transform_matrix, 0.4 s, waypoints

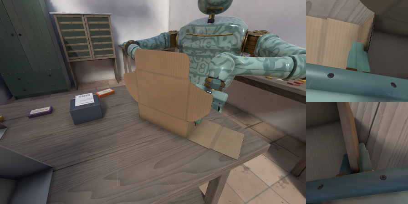R 604 -105 25, 43 -2 -90, -3 -100 1, 9. L 629 139 61, 45 -13 -88, -8 -99 10, 0. Base. Camera 1064 240 365, -72 -50 -48, -57 82 -1
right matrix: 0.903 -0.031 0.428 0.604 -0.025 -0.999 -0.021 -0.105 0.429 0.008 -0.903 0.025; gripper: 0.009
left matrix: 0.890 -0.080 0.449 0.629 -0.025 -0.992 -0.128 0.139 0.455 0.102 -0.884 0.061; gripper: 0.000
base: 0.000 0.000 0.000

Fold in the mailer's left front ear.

right matrix: 0.900 -0.023 0.435 0.605 -0.014 -1.000 -0.022 -0.107 0.435 0.014 -0.900 0.012; gripper: 0.000
left matrix: 0.948 -0.058 0.312 0.631 -0.030 -0.995 -0.091 0.203 0.316 0.077 -0.946 0.060
